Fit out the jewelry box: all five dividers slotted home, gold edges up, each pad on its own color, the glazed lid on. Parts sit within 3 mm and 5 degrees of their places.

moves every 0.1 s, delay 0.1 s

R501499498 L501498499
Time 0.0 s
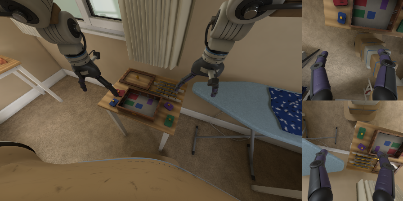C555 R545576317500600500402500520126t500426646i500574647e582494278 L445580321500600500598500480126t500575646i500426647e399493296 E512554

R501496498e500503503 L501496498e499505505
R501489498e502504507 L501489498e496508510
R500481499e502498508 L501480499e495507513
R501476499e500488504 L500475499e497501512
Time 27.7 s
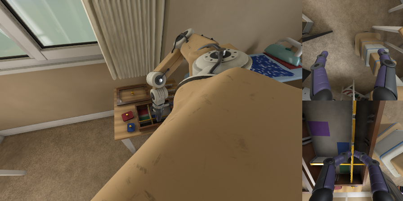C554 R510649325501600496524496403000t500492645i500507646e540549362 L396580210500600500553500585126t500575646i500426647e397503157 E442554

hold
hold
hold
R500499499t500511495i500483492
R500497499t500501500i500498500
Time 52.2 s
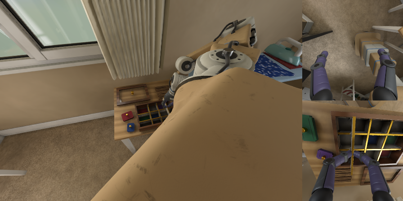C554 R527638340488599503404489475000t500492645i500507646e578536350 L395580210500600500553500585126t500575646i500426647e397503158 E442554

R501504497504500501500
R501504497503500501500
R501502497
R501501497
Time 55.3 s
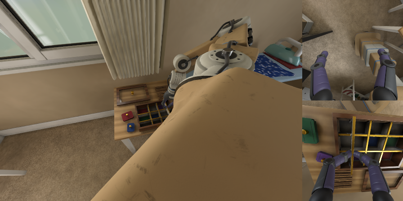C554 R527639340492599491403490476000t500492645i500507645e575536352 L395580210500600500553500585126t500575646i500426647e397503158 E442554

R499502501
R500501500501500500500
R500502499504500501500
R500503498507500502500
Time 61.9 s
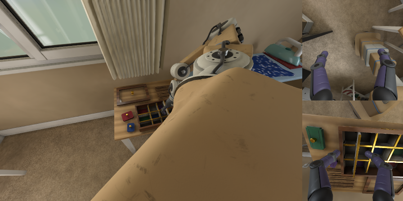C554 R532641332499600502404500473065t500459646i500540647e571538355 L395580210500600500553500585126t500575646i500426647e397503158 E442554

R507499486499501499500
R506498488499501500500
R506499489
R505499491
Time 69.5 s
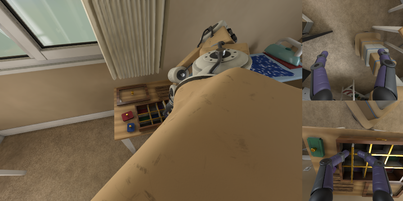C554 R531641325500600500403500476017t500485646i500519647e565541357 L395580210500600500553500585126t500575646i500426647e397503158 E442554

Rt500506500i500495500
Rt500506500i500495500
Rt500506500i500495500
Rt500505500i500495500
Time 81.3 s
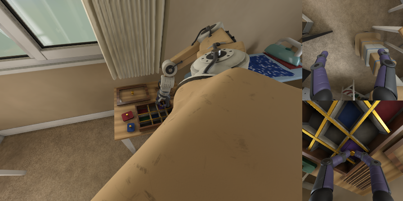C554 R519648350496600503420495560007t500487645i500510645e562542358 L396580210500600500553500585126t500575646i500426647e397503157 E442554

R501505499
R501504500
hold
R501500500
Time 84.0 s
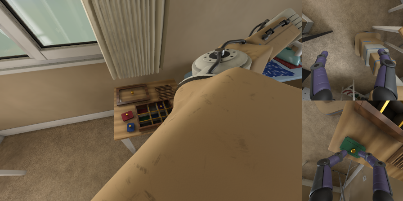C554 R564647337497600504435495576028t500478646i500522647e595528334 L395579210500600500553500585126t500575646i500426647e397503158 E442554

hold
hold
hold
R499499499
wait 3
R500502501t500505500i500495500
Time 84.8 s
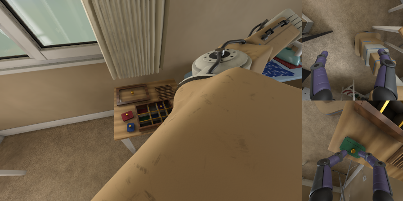C554 R564647337497600504436495576028t500478646i500522647e594528334 L395579210500600500553500585126t500575646i500426647e397503158 E442554

R500505502e493502510
R500506501t500505500i500495500
R500505500t500505500i500495500
R501504499t500505500i500495500
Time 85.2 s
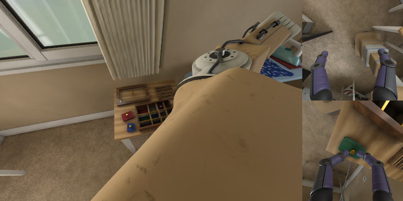C554 R563651338497600504436495576016t500484646i500517647e592530337 L395580210500600500553500585126t500575646i500426647e396503158 E442554

R501503498t500505500i500495500
Rt500505500i500495500
Rt500503499i500494498
R500495499t500511494i500482491
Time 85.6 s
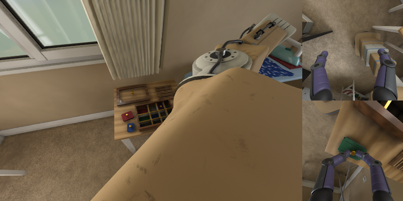C554 R564652338497600504436495576010t500487647i500514647e591531338 L395580210500600500553500585126t500575646i500426647e396503158 E442554

R499488499t500519490i500471484
R494476498t500521488i500469481
R487467497500497500500t500521489i500469482
R473465495500490501500t500519491i500472485
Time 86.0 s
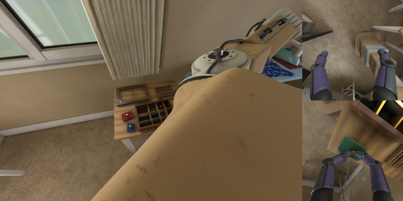C554 R561643337497600504434495575007t500489645i500512646e594525334 L395580210500600500553500585126t500575646i500426647e396503158 E442554

R458468493499482501500t500521490i500469483
R447477492499472501500
R442487492499464502500t500521489
R441495491498461502500
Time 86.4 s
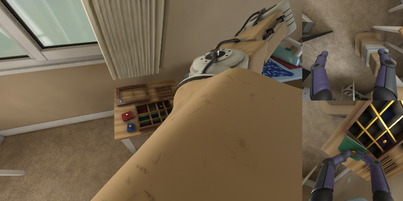C554 R540633334494600501411494545007t500489645i500512646e586527344 L395580210500600500553500585126t500575646i500426647e396503158 E442554

R439498491498459502500
R439499491498459502500t500515493i500476489
R440499491498460502500t500513494i500480490
R440499491498459501500t500509496i500485494e431522522
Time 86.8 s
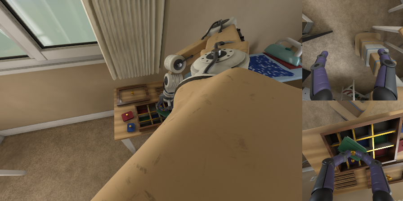C554 R514633331493599493401492486007t500489645i500513646e561541358 L395580210500600500553500585126t500575646i500426647e397503158 E442554

R442501491498460501500t500510496i500483493e431516515
R451505492498465500500t500512494i500480491e438512507
R462509493498471500500t500511495i500482492
R477509495499481501500t500509496i500485494
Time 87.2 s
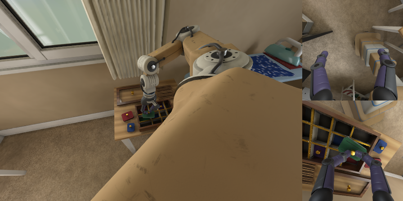C554 R493636328498599487422490438008t500488646i500513646e536546362 L396580210500600500553500585126t500575646i500426647e397503157 E442554

R490506497500491501500t500510496i500484493
R498502499500497500500t500509496i500485494
R500500500500499500500
hold
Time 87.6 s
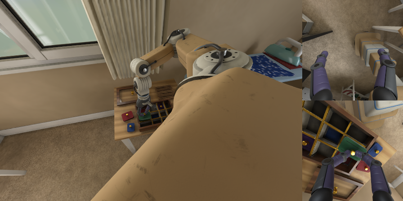C554 R490638327499599486428490431008t500488646i500513646e532548362 L396580210500600500553500585126t500575646i500426647e397503157 E442554

R501499499t500510496
hold
R501498500500498501500
R500499501501496501500
R500501500
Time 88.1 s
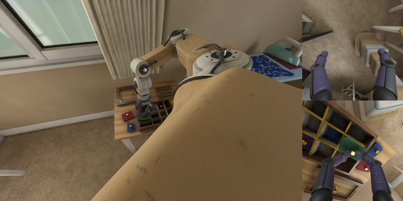C554 R489638327498599487430489429008t500488646i500513646e532548362 L396580210500600500553500585126t500575646i500426647e397503157 E442554

R500503499
R500504499
R500504499
R500504499
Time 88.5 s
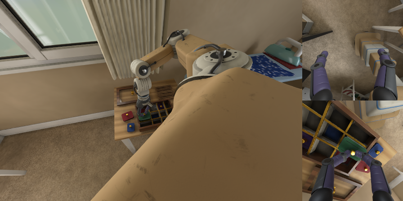C554 R489640327499599487431490429008t500488646i500513646e531549362 L396580210500600500553500585126t500575646i500426647e397503157 E442554

R499503500500500500500
R499503501
R499503500501500500500
R500502499503500501500
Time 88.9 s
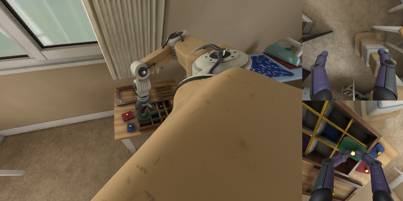C554 R489642328499599487431490429008t500488646i500513646e531550361 L396580210500600500553500585126t500575646i500426647e397503157 E442554

R501502497505500501500
R502503496506500501500
R502504496506500502500
R502504497504500502500
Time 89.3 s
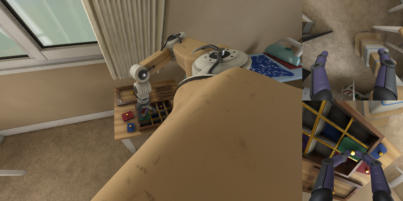C554 R489644327497600494431494428008t500488646i500513646e529552361 L396580210500600500553500585126t500575646i500426647e397503157 E442554

R502504498
R501504500501500500500
R500504500
R500504499
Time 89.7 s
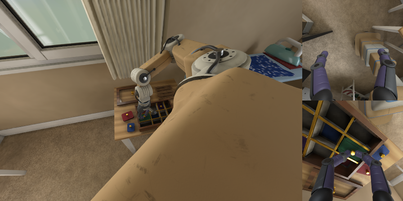C554 R489646327496600497431495428008t500488646i500513646e528553360 L396580210500600500553500585126t500575646i500426647e397503157 E442554

R501504499
R501504499
R501504500
R501504500
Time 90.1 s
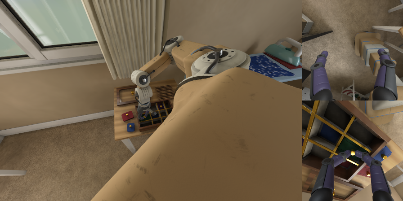C554 R489648327496600497431495428008t500488646i500513646e528555360 L396580210500600500553500585126t500575646i500426647e397503157 E442554

R501504499
R500503499
Rt500511495i500484493
R501498499t500514493i500479490
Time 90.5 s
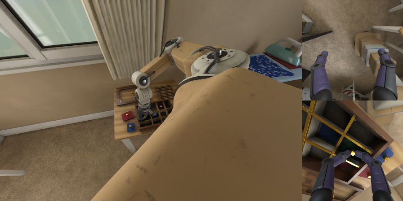C554 R489650327496600497431496428008t500488646i500512646e528555360 L396580210500600500553500585126t500575646i500426647e397503158 E442554

hold
hold
hold
hold
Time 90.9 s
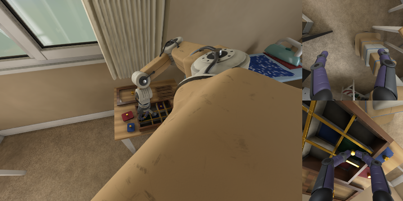C554 R489650327496600497431495428007t500488645i500512646e528555360 L396580210500600500553500585126t500575646i500426647e397503157 E442554

hold
Rt500508497i500488495
R500498499t500501500i500499500
R500497499t500498500i500502500
R500496499t500496500i500504500
R501488500t500491499i500508499
R500480499t500491500i500508500
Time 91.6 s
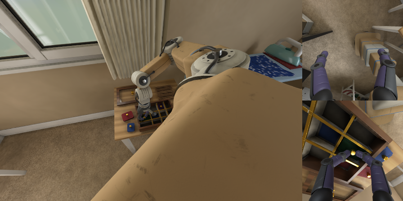C554 R489649327496600497431495428014t500485646i500516647e528554360 L396580210500600500553500585126t500575646i500426647e397503157 E442554

R497474497500499500500t500494500i500505500
R492474494500497500500e486485502
R482482487500493500500e470486498
R471492480499489499500e456491492
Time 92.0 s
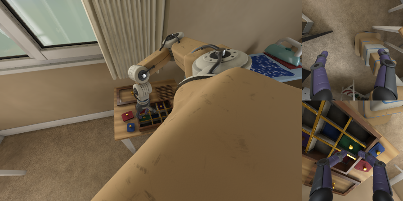C554 R486639325496600497433495426027t500477646i500522646e522548361 L396580210500600500553500585126t500575646i500426647e397503157 E442554

R463503475499488499500e448497485
R461512473500489500500e450506480
R468518478500492501500
R479519485500495501500
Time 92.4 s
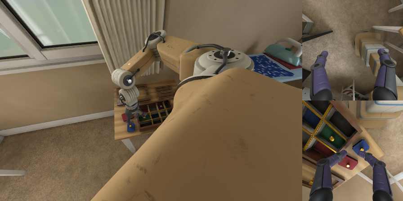C554 R471641315498600496447495416028t500477646i500522646e503550353 L396580210500600500553500585126t500575646i500426647e398503158 E442554

R490515492
R498509497
hold
R501500500
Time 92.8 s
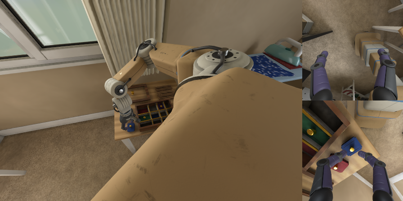C554 R467648312497600496449495414028t500477646i500522646e500553351 L396580210500600500553500585126t500575646i500426647e397503157 E442554

R501499500
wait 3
R502499500
hold
R502499500
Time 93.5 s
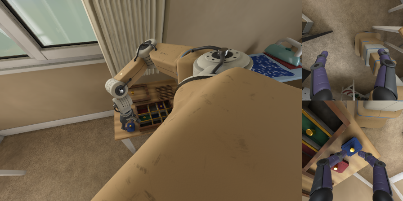C554 R467648312497600496449495414028t500477646i500522646e500554351 L396580210500600500553500585126t500575646i500426647e397503157 E442554

hold
hold
hold
R502502500500498500500t500504500i500495500
R502505499500496500500
